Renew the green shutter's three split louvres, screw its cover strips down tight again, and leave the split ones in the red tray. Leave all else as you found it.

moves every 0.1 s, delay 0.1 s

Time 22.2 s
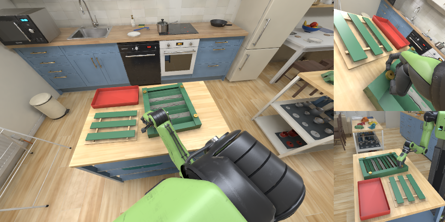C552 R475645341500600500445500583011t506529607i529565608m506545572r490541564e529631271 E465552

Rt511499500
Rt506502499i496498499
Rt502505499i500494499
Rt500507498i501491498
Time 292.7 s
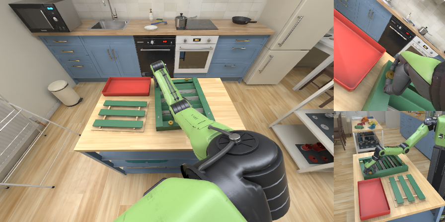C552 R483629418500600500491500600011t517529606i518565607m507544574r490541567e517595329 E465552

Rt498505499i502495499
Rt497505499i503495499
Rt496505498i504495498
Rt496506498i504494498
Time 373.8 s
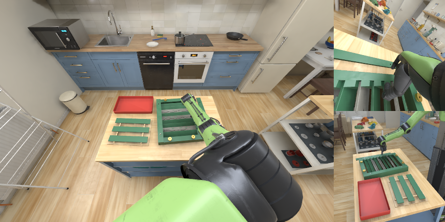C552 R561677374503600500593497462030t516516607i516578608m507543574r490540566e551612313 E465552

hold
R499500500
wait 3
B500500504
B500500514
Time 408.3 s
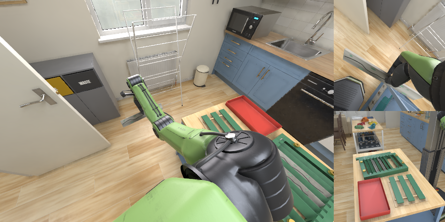C552 R460641363529583452459556572000t515538624i516556625m507545563r490543555e499605313 E465552

R511500502502503500500
R523499504504506499500
R538499505507510498500
R549499505509512498500
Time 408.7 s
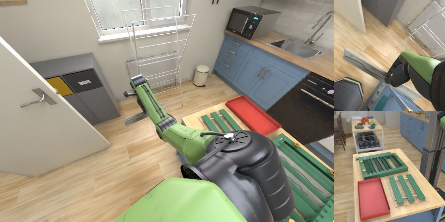C552 R469641365527585455465552578000t515538624i516556625m507545563r490543555e506609312 E465552

R555499504511513497500
R557498503512514496500
R556498502512514496500
R555498501512514495500
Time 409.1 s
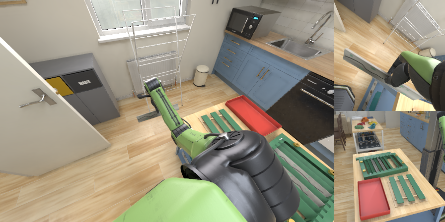C552 R491641367523591465484539591000t515538624i516556625m507545563r490543555e524617308 E465552

R554498501512513495500
R553498501512513495500
R552498502513514495500
R551497502513514495500
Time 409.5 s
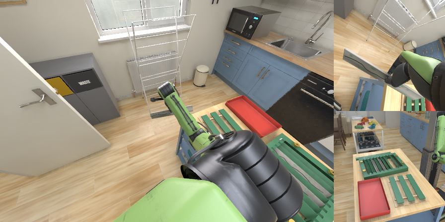C552 R513640368523595478505522597000t515538624i516556625m507545563r490543555e545619304 E465552

R550497503513513496500
R549497503513513496500
R551497503513513495500
R552498503513513495500
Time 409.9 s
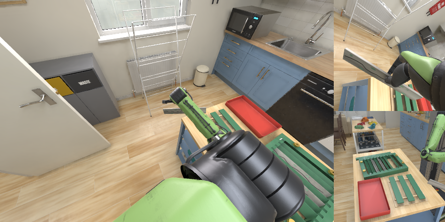C552 R534639370526596491525502597000t515538624i516556625m507545563r490543555e567614301 E465552

R554499504513514495500
R555499504512514494500
R556499504512513494500
R555500505511513494500
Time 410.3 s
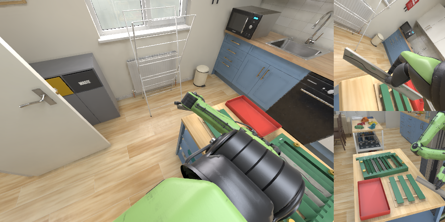C552 R557639372533594503542482589000t515538624i516556625m507545563r490543555e586602299 E465552

R555500505510513494500
R555500505510513494500
R555500505510513494500
R555500506510513494500
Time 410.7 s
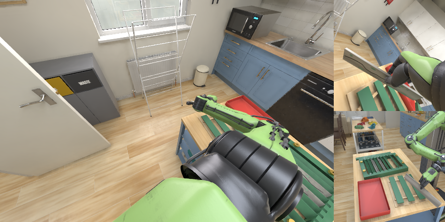C552 R580640374542590510556466576000t515538624i516556625m507545563r490543555e597588299 E465552

R555500506511513495500
R555499506511512495500
R555499506511512496500t501508498i502489496
R555499506511512496500
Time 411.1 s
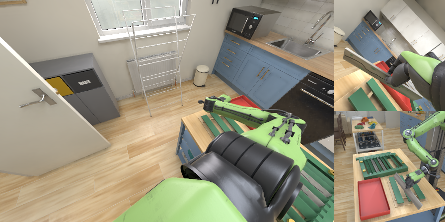C552 R603640378550585515565451558000t515537624i516556625m507545563r490543555e602579300 E465552

R555499505511512497500
R555498504511511498500t502510497i502491496
R555498504512511499500
R555497503512511500500
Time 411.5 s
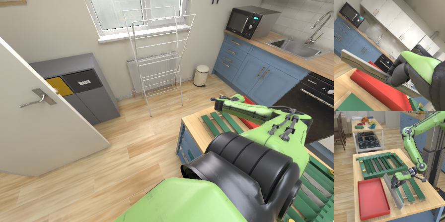C552 R627639380555581520572442538000t515536624i517554625m507545563r490543555e603576300 E465552

R555498500512510501500
R553497498511510501500
R544497497510508501500
R533497497508506501500
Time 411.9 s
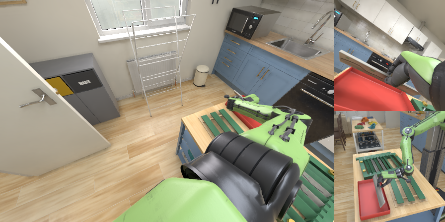C552 R649638380557578525577438518000t515536624i517555624m507545563r490543555e602577301 E465552

R518498497
hold
R499499499500500500500
hold
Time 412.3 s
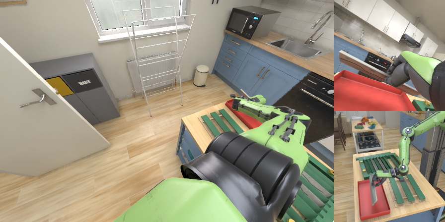C552 R653638380557578526577438514000t515536624i517555624m507545563r490543555e602577301 E465552

hold
R500500500
R501500499 B500500498
B500500492
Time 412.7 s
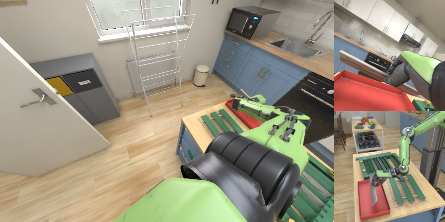C552 R653638380557578526577438514000t515536624i517555624m507545563r490543555e602577301 E465552

B500500488
Rt502511496i500492497
hold
hold
